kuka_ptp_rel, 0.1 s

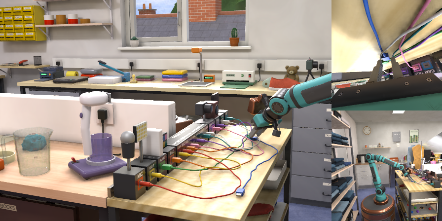R joints 6 -20 132 -22 25 30, 569 -91 30, 67 -24 -71, 33 94 0, 25. Base. Camera -344 1385 471, 68 -70 -19, -72 -69 -3

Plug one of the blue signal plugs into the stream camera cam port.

PTP_REL {A1 0.04, A2 0.08, A3 0.11, A4 -0.14, A5 -0.20, A6 0.13}
